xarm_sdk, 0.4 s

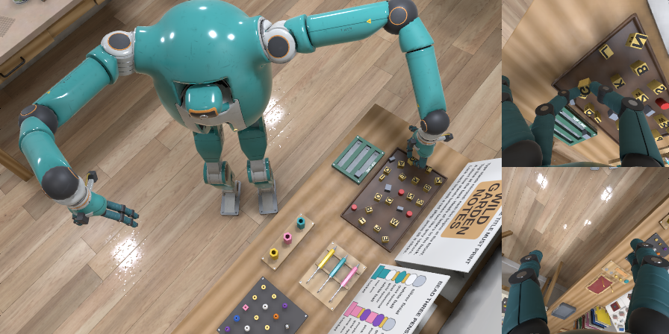R 529 -228 339, 0 0 -100, 0 100 0, 126, tips 0 -75 146, 12 74 147, -12 74 147. L 254 643 62, -5 -2 -100, 99 10 -5, 56, tips 0 15 145, 12 -104 128, -12 -14 148. Base. Camera 910 274 1361, -45 -11 -89, 0 99 -12
right.set_servo_cartesian([529.0, -228.1, 339.2, 179.9, 0.1, -180.0])
right.set_gripper_position(850)
right.move_thumb(0.0, -74.9, 145.6)
right.move_index(11.5, 73.6, 146.7)
right.move_middle(-11.5, 73.6, 146.7)
left.set_servo_cartesian([254.0, 642.8, 62.0, -177.2, 0.6, 95.7])
left.set_gripper_position(378)
left.move_thumb(0.0, 14.6, 145.0)
left.move_index(11.5, -103.5, 127.9)
left.move_middle(-11.5, -13.6, 147.6)
base.move(0.0, 0.0, 0.0)

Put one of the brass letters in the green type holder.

right.set_servo_cartesian([529.0, -228.1, 339.1, 179.9, 0.1, -180.0])
left.set_servo_cartesian([252.6, 551.9, 72.3, -180.9, -0.9, 103.7])
left.set_gripper_position(278)
left.move_thumb(0.0, 8.0, 142.6)
left.move_index(11.5, -103.0, 128.4)
left.move_middle(-11.5, -4.9, 144.5)
base.move(0.1, 0.2, 0.0)
